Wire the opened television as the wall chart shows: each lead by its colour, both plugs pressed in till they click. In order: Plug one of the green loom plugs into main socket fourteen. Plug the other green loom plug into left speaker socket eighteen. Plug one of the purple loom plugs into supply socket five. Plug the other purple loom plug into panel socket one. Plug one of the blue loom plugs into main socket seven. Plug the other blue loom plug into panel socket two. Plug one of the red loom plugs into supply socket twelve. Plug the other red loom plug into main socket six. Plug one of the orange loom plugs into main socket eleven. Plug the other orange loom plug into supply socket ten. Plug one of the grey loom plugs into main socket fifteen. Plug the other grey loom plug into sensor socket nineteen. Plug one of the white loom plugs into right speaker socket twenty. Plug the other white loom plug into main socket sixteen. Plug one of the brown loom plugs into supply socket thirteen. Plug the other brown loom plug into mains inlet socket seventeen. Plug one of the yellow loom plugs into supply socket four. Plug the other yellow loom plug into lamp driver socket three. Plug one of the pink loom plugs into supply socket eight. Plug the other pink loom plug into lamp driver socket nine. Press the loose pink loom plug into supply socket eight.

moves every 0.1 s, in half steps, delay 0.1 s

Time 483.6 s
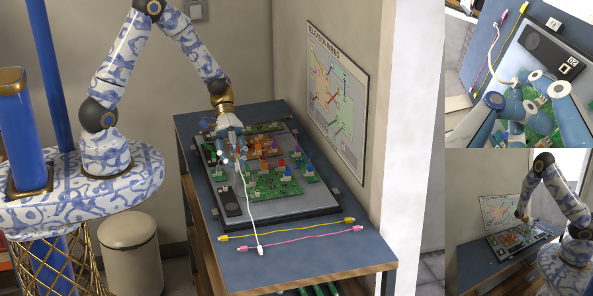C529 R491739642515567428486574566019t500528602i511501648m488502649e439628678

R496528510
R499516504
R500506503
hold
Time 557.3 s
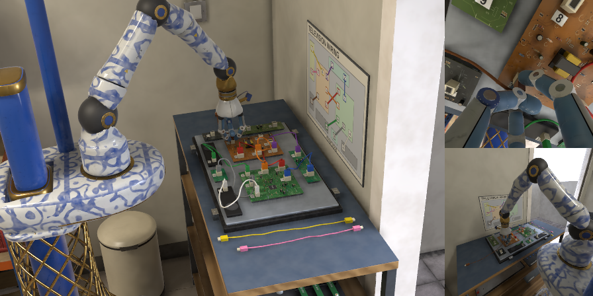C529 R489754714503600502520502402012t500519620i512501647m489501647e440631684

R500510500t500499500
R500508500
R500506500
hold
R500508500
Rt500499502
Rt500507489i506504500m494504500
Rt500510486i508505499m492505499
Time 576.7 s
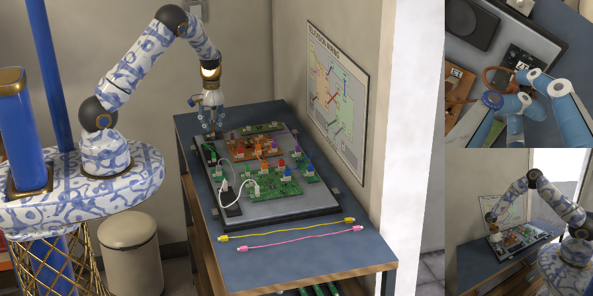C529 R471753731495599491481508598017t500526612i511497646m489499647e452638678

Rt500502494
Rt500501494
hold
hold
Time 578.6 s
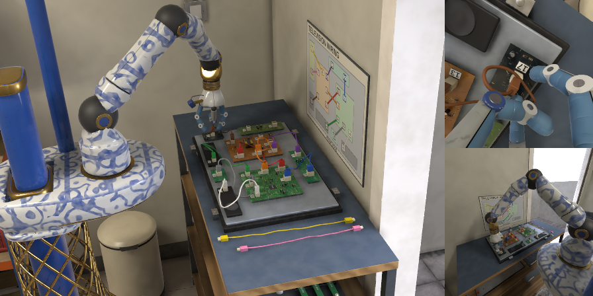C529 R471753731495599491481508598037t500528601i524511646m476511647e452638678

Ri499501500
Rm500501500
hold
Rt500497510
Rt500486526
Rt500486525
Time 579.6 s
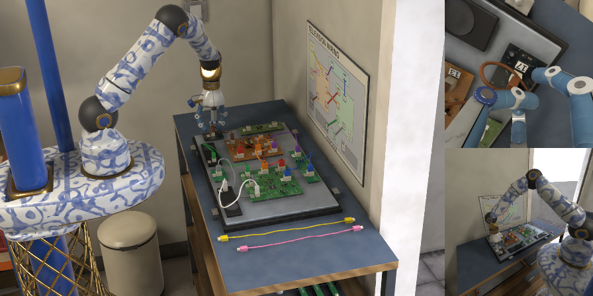C529 R471753732495599491481508598031t500517626i523513646m477513646e452638679

Rt500491503
Rt500489504
Rt500489504
Rt500491502
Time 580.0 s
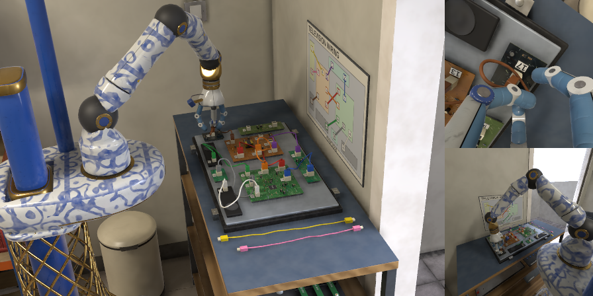C529 R471753731495599491481508598027t500511626i523513646m477513646e452638679

Rt500497499
Rt500504494
Rt500511489
Rt500515486
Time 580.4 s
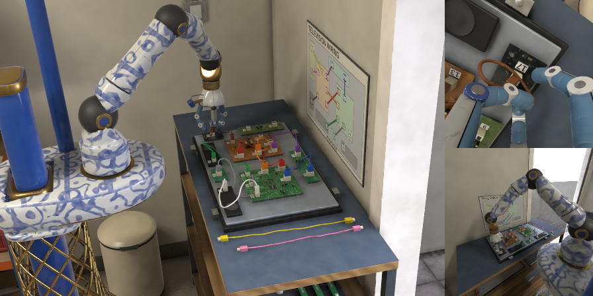C529 R471753731495599491481508598027t500511621i523513646m477513646e452638679

R501502499500502500500t500506499
R500506500500504503500t500499504
R500506500t500495507
R500504500t500494506
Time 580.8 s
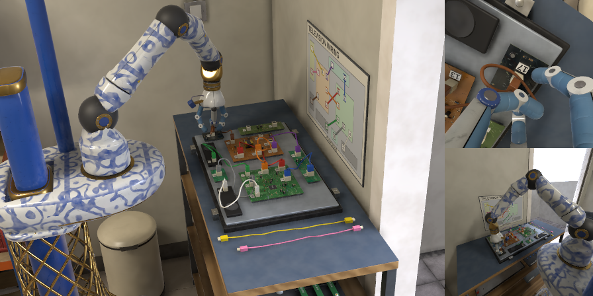C529 R471754731493599491482507598032t500519616i523513646m477513646e453639678

R500506500500496500500t500491505
R500508500499492501500t500490504
Rt500490504
R501510496t500491504
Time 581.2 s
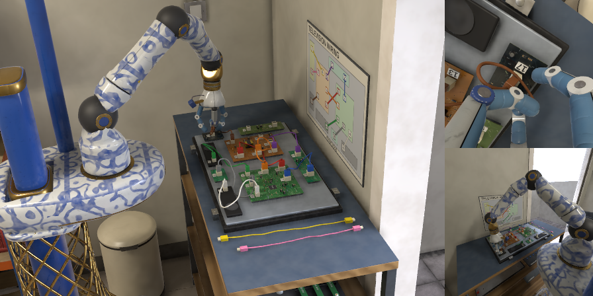C529 R471754732493599490479508597028t500513616i523513646m477513646e453640679

R500510494501504496500
R500510494503508494500t500496506
R500510494t500499508
R500512494500500500500t500502510
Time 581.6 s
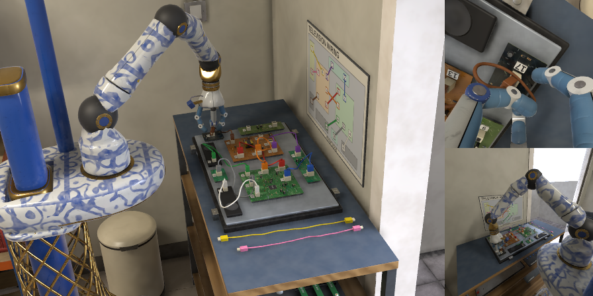C529 R471754732496600491483508598028t500512616i523513646m477513646e452639679

R503512497500496503500t500505508
R503510497500494506500t500505508
R501508496t500502509
R498508496500500500500t500496510m499501501
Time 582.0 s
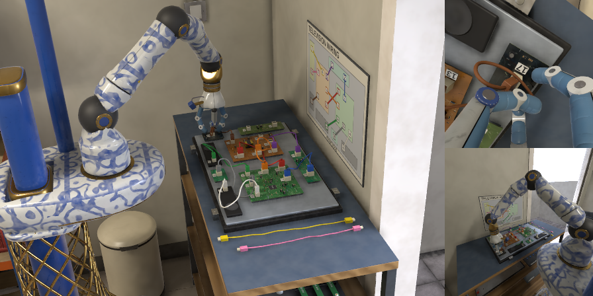C529 R471755731494599491480508598032t500520622i523513646m477513646e453640679

Rt500490510m499501502
R500508497500502500500t500487506m499501503
R501506496t500488504
R500504494t500488504m498503503
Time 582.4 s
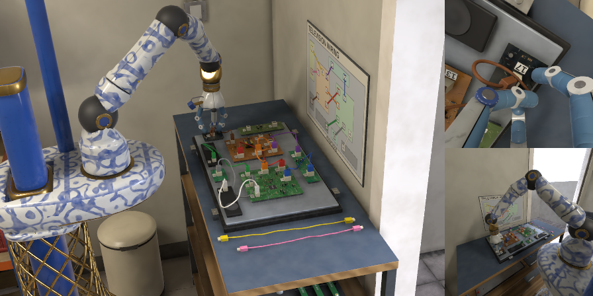C529 R471755732495600492481507598028t500515629i523513646m478512647e452639679

Rt500491502m497504502
Rt500503495m495503502
Rt500509492m494501501
Rm493500500
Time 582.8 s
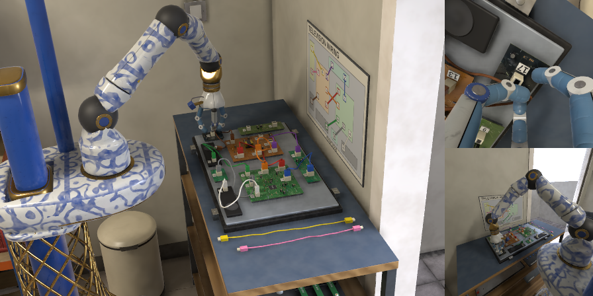C529 R471755731495600492481507598026t500509628i523513646m478514647e452639679

Rt500506496m493499499
Rt500507493m497499500
Rt500514483m499499501
Rt500513483m501499502
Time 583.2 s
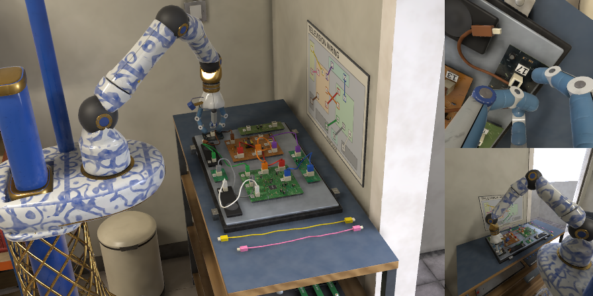C529 R471755731495600492481507598033t500520618i523513646m476514646e452639679

Rt500509485
Rt500503491m501499503
Rt500500495
Rt500499496m500499502
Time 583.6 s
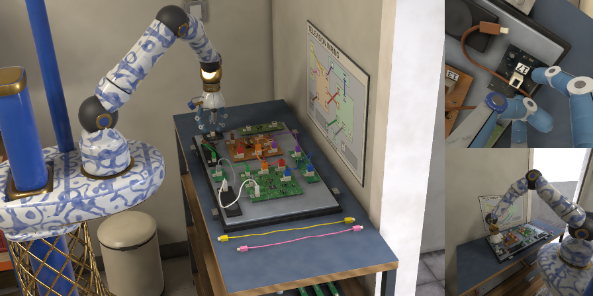C529 R472755731495600492481507598038t500528603i523513646m478513647e452639679

Rt500499496m499499501
Rm497499500
Rm496500499
Rm496500497
Rm495500497
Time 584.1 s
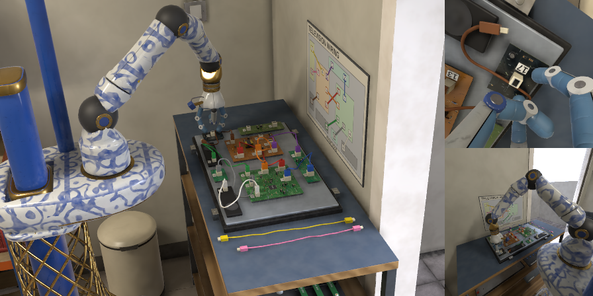C529 R471755731495600492481507598038t500527599i523513646m477513646e452639679

hold
R500500500t500500501m497500501
R500496500m501501503
R500492500t500500502m505500503
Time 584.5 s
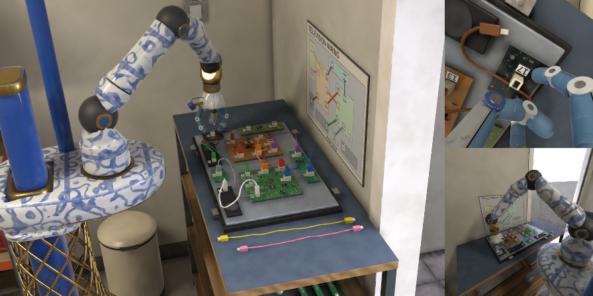C529 R471755731495599491481507598040t500527599i523513646m473513644e452639679

R500486500t500501502m510499502
R500478497t500501502m504500501
R498468493t500501502m501500500
R497462489m497500499
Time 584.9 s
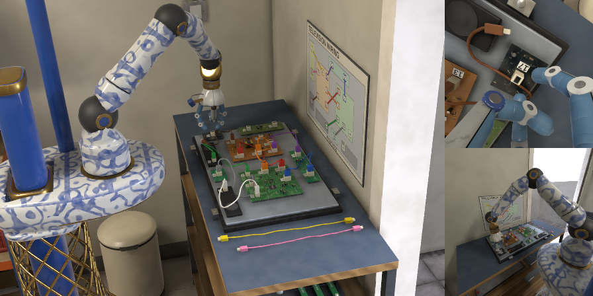C529 R471750730495599491481507598037t500528602i523513646m480513647e451636677

R497456486
R495456482
R495462485
R497470489
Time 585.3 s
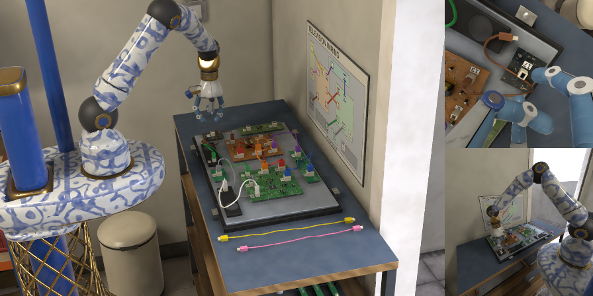C529 R470742727495600492481507598038t500529603i523513646m477513646e448632673

R498480490
R497488494
R499494499
hold
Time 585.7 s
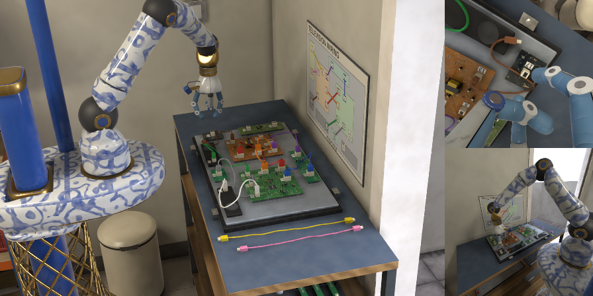C529 R470738726495600491481507598038t500529603i523513646m477513646e445629671

hold
B500498500
B500490500
B500479500
B499475500
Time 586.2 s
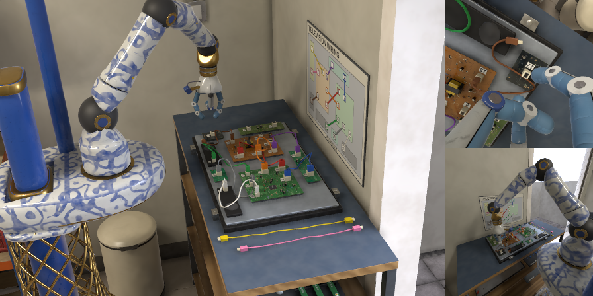C529 R470738724495599491481508598038t500529603i523513646m477513646e446629669

B499480500
hold
hold
R499502501507496504500
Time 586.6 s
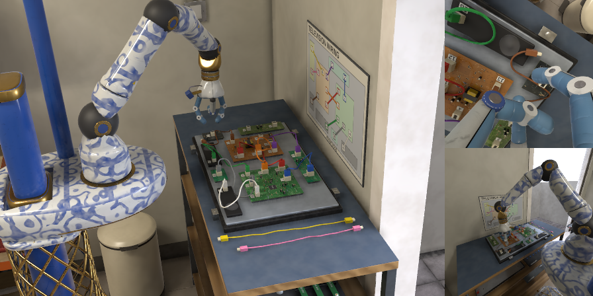C529 R472738716495600492481507598038t500529603i523513646m477513646e447629661

R497504494517492508500
R494508489530488511500
R490514488543482518500
R488518484558478520500
